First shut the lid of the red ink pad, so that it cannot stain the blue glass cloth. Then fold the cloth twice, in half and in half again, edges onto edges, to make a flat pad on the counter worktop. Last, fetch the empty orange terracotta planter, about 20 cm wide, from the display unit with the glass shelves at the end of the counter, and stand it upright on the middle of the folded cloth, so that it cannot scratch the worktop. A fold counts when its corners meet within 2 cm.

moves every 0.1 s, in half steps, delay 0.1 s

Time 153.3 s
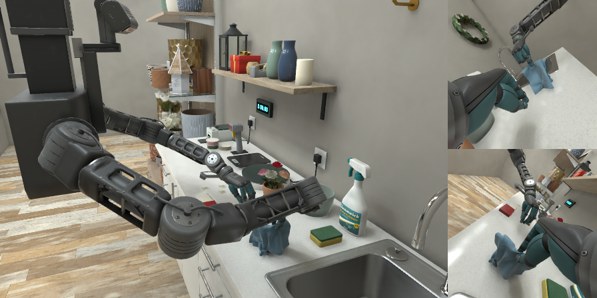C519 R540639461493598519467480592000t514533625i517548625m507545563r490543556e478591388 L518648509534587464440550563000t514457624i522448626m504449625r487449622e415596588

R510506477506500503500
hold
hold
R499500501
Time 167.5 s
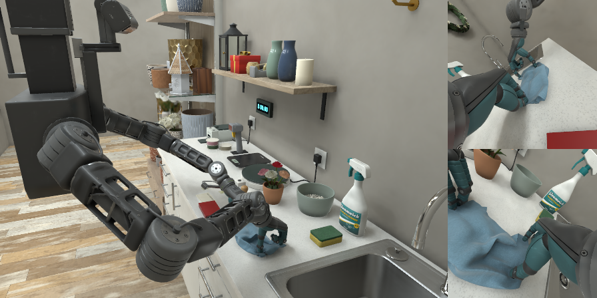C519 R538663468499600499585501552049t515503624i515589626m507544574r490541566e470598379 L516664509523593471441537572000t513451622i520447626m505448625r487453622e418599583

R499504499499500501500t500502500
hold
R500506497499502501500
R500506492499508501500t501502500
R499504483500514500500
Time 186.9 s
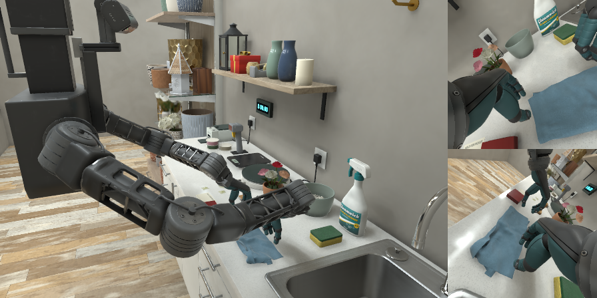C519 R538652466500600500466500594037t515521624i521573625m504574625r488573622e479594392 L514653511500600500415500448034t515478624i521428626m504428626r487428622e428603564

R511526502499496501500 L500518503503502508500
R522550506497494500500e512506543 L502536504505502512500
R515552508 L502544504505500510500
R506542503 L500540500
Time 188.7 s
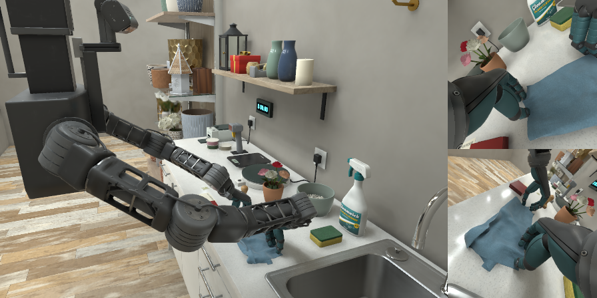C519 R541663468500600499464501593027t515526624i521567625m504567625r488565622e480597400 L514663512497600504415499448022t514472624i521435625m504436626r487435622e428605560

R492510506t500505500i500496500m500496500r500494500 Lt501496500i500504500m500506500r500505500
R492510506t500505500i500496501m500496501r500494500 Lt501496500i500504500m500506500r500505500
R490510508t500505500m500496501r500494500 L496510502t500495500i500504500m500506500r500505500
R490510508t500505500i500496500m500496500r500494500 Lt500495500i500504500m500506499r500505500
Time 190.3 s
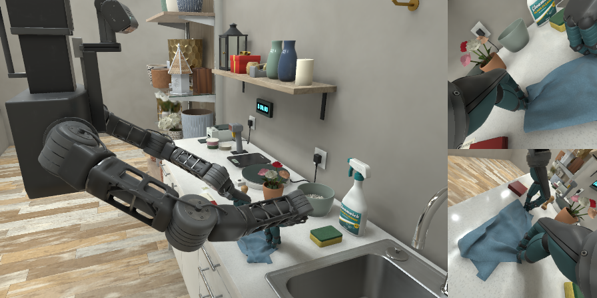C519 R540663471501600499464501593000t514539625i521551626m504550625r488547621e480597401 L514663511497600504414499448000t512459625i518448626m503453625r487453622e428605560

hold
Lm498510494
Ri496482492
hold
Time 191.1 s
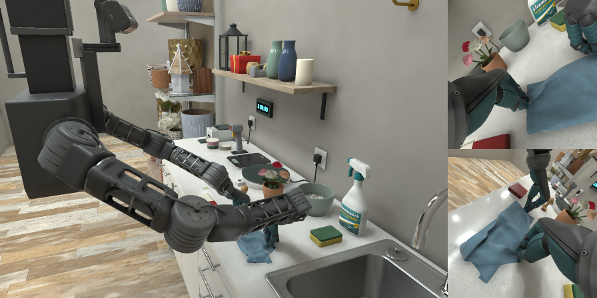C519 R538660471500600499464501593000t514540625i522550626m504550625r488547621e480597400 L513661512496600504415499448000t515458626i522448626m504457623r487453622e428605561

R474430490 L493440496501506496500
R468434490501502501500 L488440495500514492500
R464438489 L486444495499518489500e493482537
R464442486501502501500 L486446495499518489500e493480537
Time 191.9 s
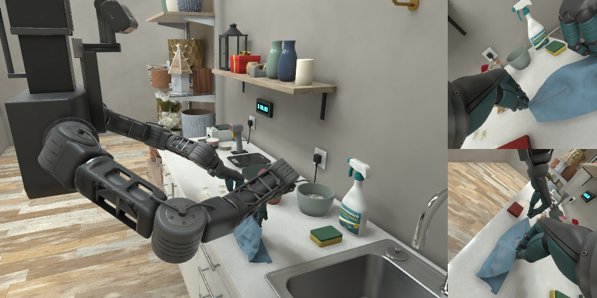C519 R526636467500600500466500594000t514540625i522550626m504550626r488547621e476589382 L509640510508600504407509463000t515457625i522448626m504457623r487453622e427599572

L500500500
hold
R500500500
hold
R496486499 L496486499
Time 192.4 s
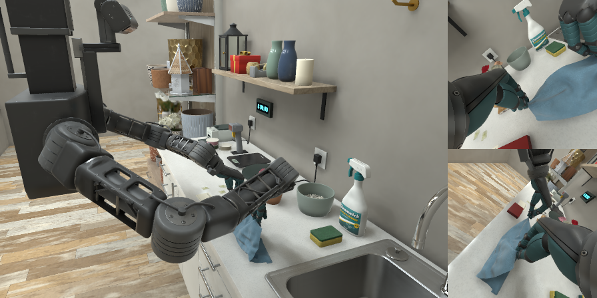C519 R526635467499600500466500594000t514540625i522550626m504550626r488547621e476589382 L509639510508600504407509463000t515457625i522448626m504457623r487453622e427599572

R491468495 L491468498
R485448492 L487448494499502499500
R481434491 L483432492
R478426488 L478424491e510472507
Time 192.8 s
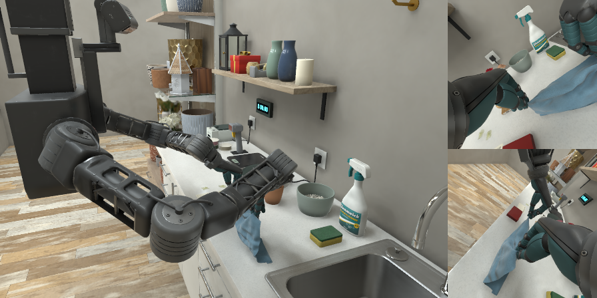C519 R523627466500600500466500594000t514540625i522550626m504550626r488547621e476587380 L507631509508600503407509464000t515457625i522448626m504457623r487453622e427597573

R478422488 L477424490e513468504
R475424488 L477424490
R475426488 L474426490
R475430488 L474428490
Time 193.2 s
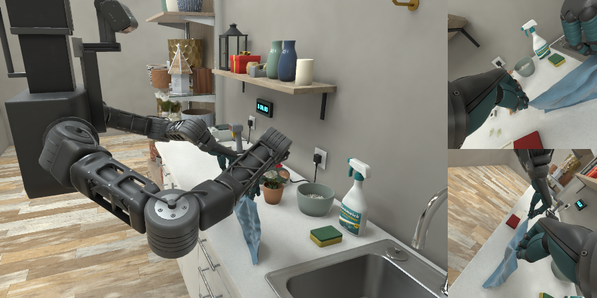C519 R518611464500600500466500594000t514540625i522550626m504550626r488547621e475581376 L502615507509600503407509464000t515457625i522448626m504457623r487453622e429591574

R475432491 L475432488
R478444491 L480442493
R483456492 L484458494e510468504
R490474496e498486493 L490476496e507470507
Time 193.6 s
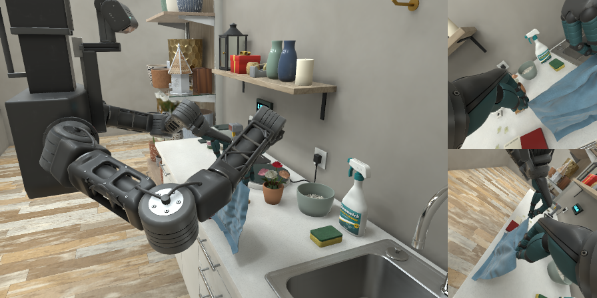C519 R514598462500600500466500594000t514540625i522550626m504550626r488547621e474577373 L497602505509600503407509464000t515457625i522448626m504457623r487453622e432587572

R497490500500500500500
Lm501505497
L501500499
hold
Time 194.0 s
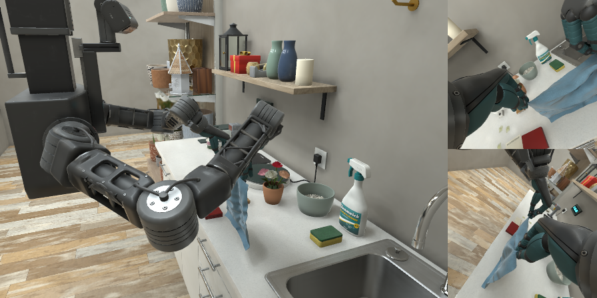C519 R513595461500600500466500594000t514540625i522550626m504550626r488547621e474575372 L496600505508600503407509464000t515457625i522448626m503457623r487453622e433583573

hold
hold
hold
hold
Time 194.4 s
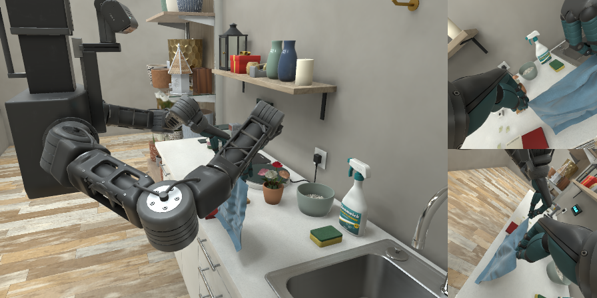C519 R513595461500600500466500594000t514540625i522550626m504550626r488547621e474575372 L496599504508600503407509464000t515457625i522448626m503457623r487453622e433583573

hold
hold
hold
hold
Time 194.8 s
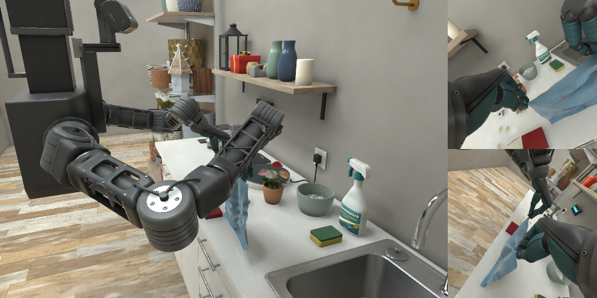C519 R513595462500600500466500594000t514540625i522550626m504550626r488547621e474575372 L496599504508600503407509464000t515457625i522448626m503457623r487453622e433583573

hold
hold
hold
hold
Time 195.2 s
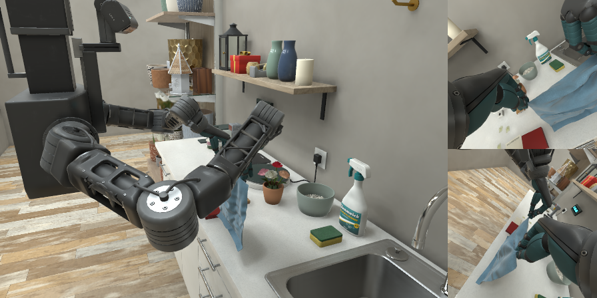C519 R513595462500600500466500594000t514540625i522550626m504550626r488547621e474575372 L496599504508600503407509464000t515457625i522448626m503457623r487453622e433583573

hold
hold
hold
hold
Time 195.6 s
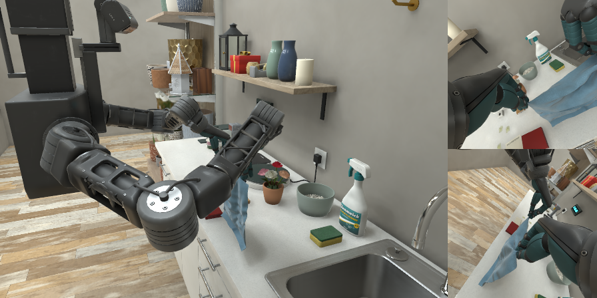C519 R513595462500600500466500594000t514540625i522550626m504550626r488547621e474575372 L496599504508600503407509464000t515457625i522448626m503457623r487453622e433583573

hold
hold
hold
hold
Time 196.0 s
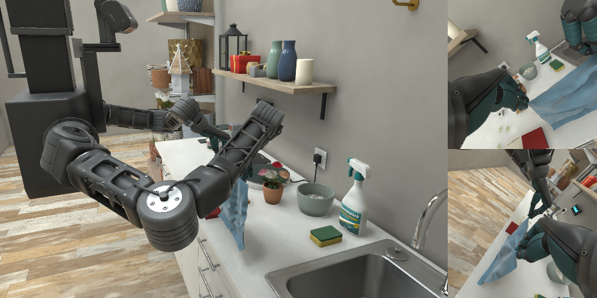C519 R513595462500600500466500594000t514540625i522550626m504550626r488547621e474575372 L496599504508600503407509464000t515457625i522448626m503457623r487453622e433583573

hold
hold
hold
hold
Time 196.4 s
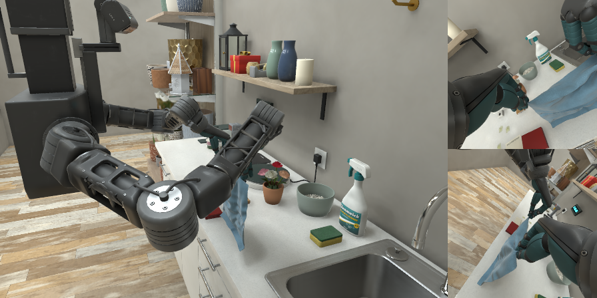C519 R513595461500600500466500594000t514540625i522550626m504550626r488547621e474575372 L496599504508600503407509464000t515457625i522448626m503457623r487453622e433583573

hold
hold
hold
hold
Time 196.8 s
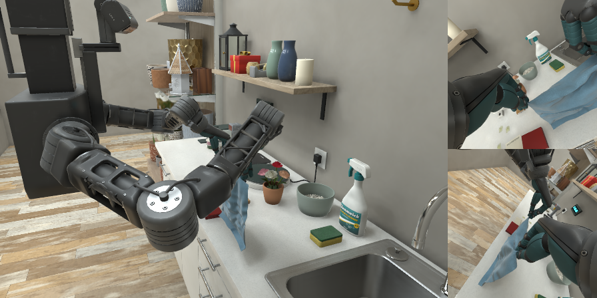C519 R513595461500600500466500594000t514540625i522550626m504550626r488547621e474575372 L496599504508600503407509464000t515457625i522448626m503457623r487453622e433583573

hold
hold
hold
hold
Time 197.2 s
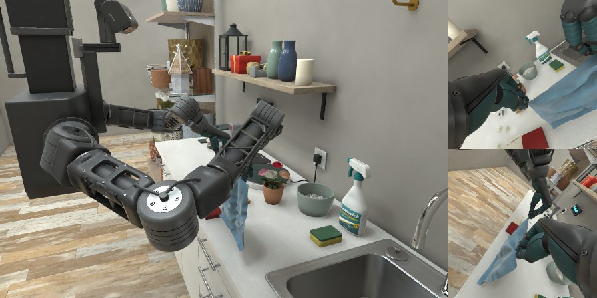C519 R513595461500600500466500594000t514540625i522550626m504550626r488547621e474575372 L496599504508600503407509464000t515457625i522448626m503457623r487453622e433583573

hold
hold
hold
hold
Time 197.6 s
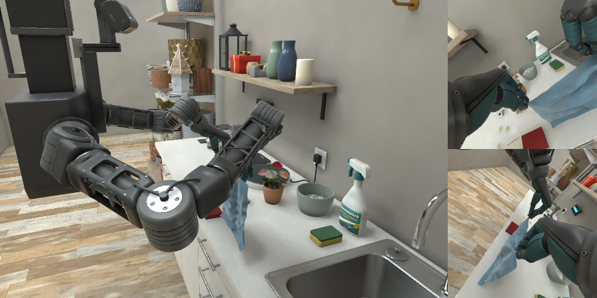C519 R513595461500600500466500594000t514540625i522550626m504550626r488547621e474575372 L496599504508600503407509464000t515457625i522448626m503457623r487453622e433583573

hold
hold
hold
R500504500 L499502499
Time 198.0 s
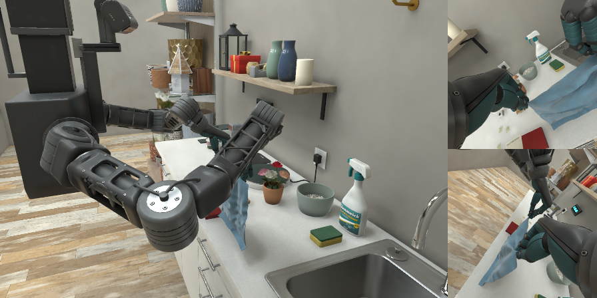C519 R513595462500600500466500594000t514540625i522550626m504550626r488547621e474575372 L496599504508600503407509464000t515457625i522448626m503457623r487453622e433583573

R500520494501502496500 L493518493501502496500
R498542490503502494500 L491538486504506490500
R498562487502500491500 L494558483506508481500
R508572491504500487500 L502566489507506477500
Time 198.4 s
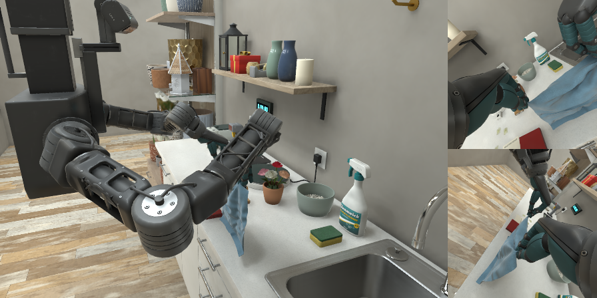C519 R513602460502600501467500594000t514540625i522550626m504550626r488547621e472576370 L495605503514599505407514467000t515457625i522448626m503457623r487453622e432585573

R526570502505500486500 L521566503509504478500
R542564513506500484500 L539560514507502480500e488514511
R555558523506500484500 L552554520506500481500e490510508
R556556524505500486500 L555552523505500483500e492512503
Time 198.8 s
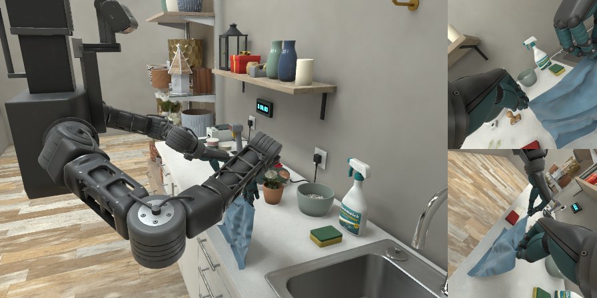C519 R520616461513599505467500594000t514540625i522550626m504550625r488547621e470580368 L501618504529595510410531470000t515457625i522448626m503457623r487453622e429590575

R556554524505500486500 L552554523504500487500e493514499
R556554524505500486500 L552552523504500490500
R556554524505500486500 L553550521504500490500
R555554523506500487500 L553552521502500489500
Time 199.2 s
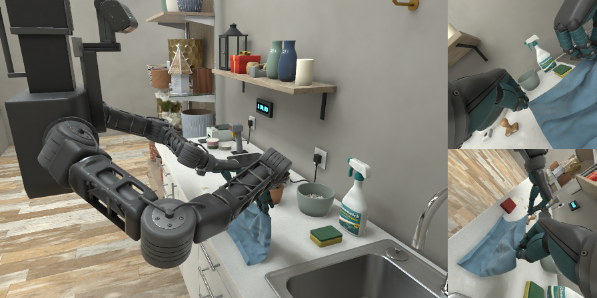C519 R532628466523597508467500594000t514541625i522550626m504550625r488547621e472585374 L513629508538592513413540471000t515457625i522448626m503457623r487453622e428593575

R555556523506500487500 L553552521502500491500
R555558523505500486500 L553552521501500496500e505510486
R553558521504500487500e512522540 L553550521501500496500e508508483
R553558521504500490500e512520543 L555548523e506510478
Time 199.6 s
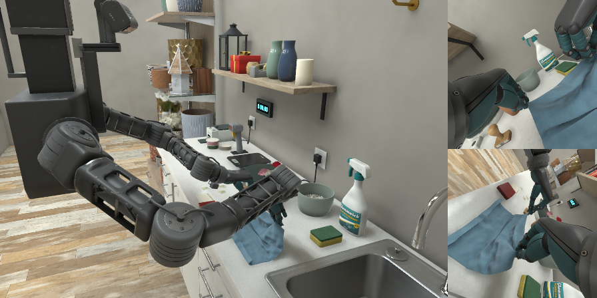C519 R544640471532594512467500594000t514541625i522551626m504550625r488547621e475592382 L525640513542590514415544472000t515457625i522448626m503457623r487453622e428596572

R553558521504500490500 L553552521500500497500e507512474
R551560522502500491500 L551554522500500497500e508512470
R546560520 L539556516499500501500e506514470
R542556519 L523558510497500506500e504514471
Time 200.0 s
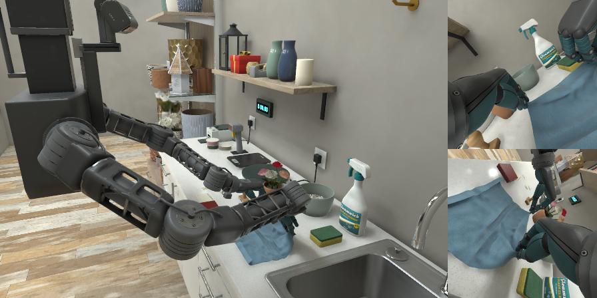C519 R556653475538592514466500594000t514541625i522551626m504550625r488547621e478596393 L536652517543589515416546472000t515457625i522448626m503457623r487453622e430598566

R530548514 L509550502496500507500
R520536507 L497536497496500507500
R509520502 L493520496
R503506500
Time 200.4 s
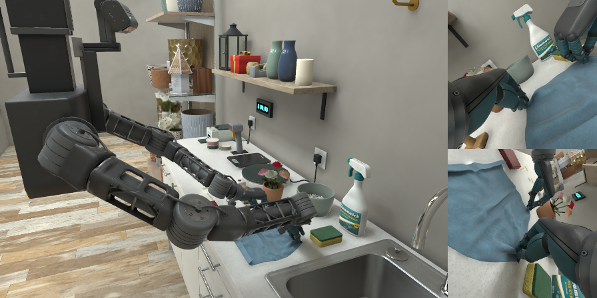C519 R562662478538592514467500594000t514541625i522551626m504550625r488547621e480599405 L537661518539591512413541471000t515457625i522448626m503457623r487453622e430601562

hold
R500500500
Rt504532484i497482491 Lt504466484i496521490
Rt503521490i498491495m500498497r499507501 L500500503501500501500t502479491i498512495m501498500r499494501
R500498500501500499500t501498498i499509500m500511500r499516501 Lt500504498i499494499m500483502r499485501
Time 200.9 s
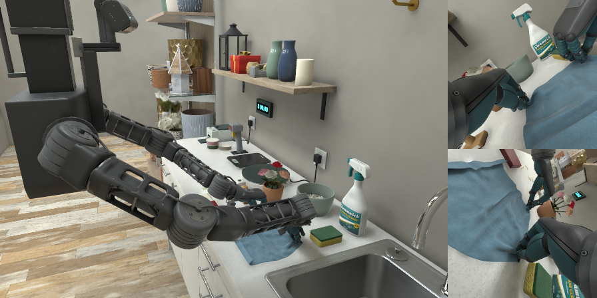C519 R562663478538591513467500594000t514541625i522551626m504550625r488547621e480599406 L537662518539591512413541471000t515456625i523448626m503457623r487453622e430602562

Rt501480501i500520500m500523502r499526502 L503498503499500507500t501519500i499484499m499473503r499477500
Rt501477501i499520500m501520500r500518500 L503498500495500514500t502523500i498481500m499476502r500483500
Ri499515500r501508499 L504496501494500519500t501523500i498482499m501485500r501492499
R500498500t500493500i500506500m500504499r501504498 L503496500494502519500t500511499i499492499r501494499
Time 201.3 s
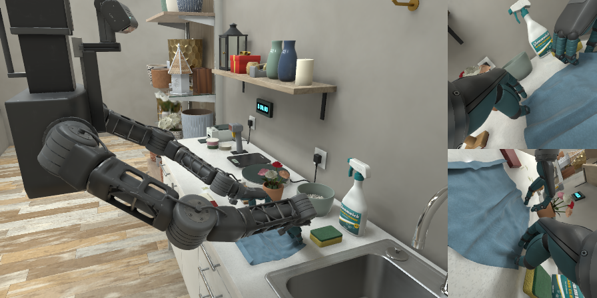C519 R562662478539591514467500594032t515524625i521570626m504571626r487571623e480599405 L537661518532594511411534470027t516473625i522431626m503431626r486431622e431600561

Ri500501500 L500496500495502514500t499504500i500498500
R500498500 L499494499496500510500m500499500
R499496501 L497492497
R497490500 L496490499t500499500
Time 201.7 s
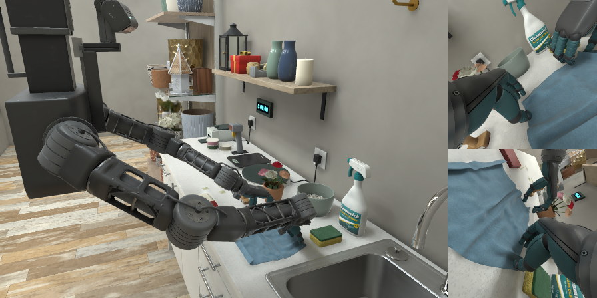C519 R562662478539591514467500594038t515520625i521573626m504574625r487574621e480599405 L537660518523597508408524470038t515480624i521427626m504427625r487426621e432598561

R493478496 L490480496501500496500
R487468494 L484468494501500493500e497490521
R481458491 L477462490e497486527
R477458490 L471462490501500499500
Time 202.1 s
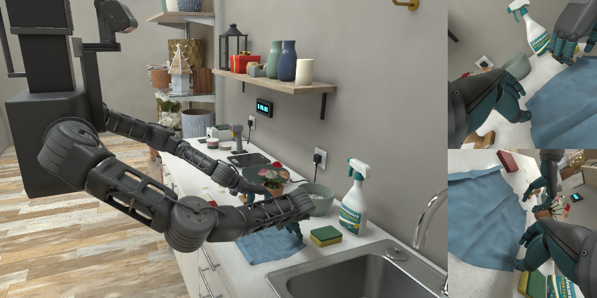C519 R560657477539591514467500594038t515520625i521573626m504574625r487574621e479598401 L534655517526596508409527470038t515480624i521427626m504427625r487426621e431597564

R484474494 L480476493
R494492497
L500500500
R500500500 L500500500
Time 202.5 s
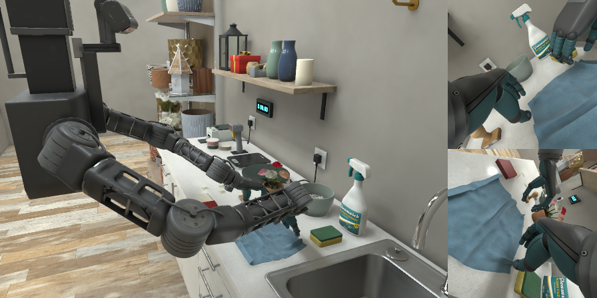C519 R557652476539591514467500594038t515520625i521573626m504574625r487574621e478597396 L531651516526596509409527470038t515480624i521427626m504427625r487426621e431596567

R500500500 L500500500499500501500
R509504502506500503500 L507504501498502509500
R516508506511500502500 L514506505495504517500
R523512507519502503500 L522508506491506527500
